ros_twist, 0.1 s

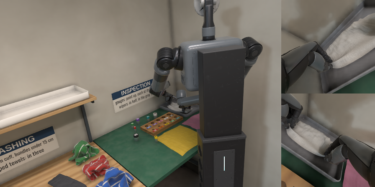R 494 63 28, 16 14 -98, 70 -72 2, 0, tips 16 38 124, 24 53 125, 6 45 63, -14 43 56. L 663 165 30, 12 6 -99, -61 79 -3, 0, tips 15 -33 124, 24 -48 124, 6 -44 68, -13 -42 61. Base. Camera -1007 341 770, 94 4 -34, -1 -99 -13

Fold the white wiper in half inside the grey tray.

right_twist: {linear: {x: 0.009, y: -0.007, z: 0.026}, angular: {x: 0.00, y: 0.00, z: 0.00}}
right_gripper: {position: 0.000}
right_thumb: {thumb_x: 0.000, thumb_y: 0.000, thumb_z: 0.000}
right_index: {index_x: 0.000, index_y: 0.000, index_z: 0.000}
right_middle: {middle_x: 0.000, middle_y: 0.000, middle_z: 0.000}
right_ring: {ring_x: 0.000, ring_y: 0.000, ring_z: 0.000}
left_twist: {linear: {x: 0.002, y: -0.014, z: 0.020}, angular: {x: 0.00, y: 0.00, z: 0.00}}
left_gripper: {position: 0.000}
left_thumb: {thumb_x: 0.000, thumb_y: 0.000, thumb_z: 0.000}
left_index: {index_x: 0.000, index_y: 0.000, index_z: 0.000}
left_middle: {middle_x: 0.000, middle_y: 0.000, middle_z: 0.000}
left_ring: {ring_x: 0.000, ring_y: 0.000, ring_z: 0.000}
cmd_vel: {linear: {x: 0.000, y: 0.000}, angular: {z: 0.00}}
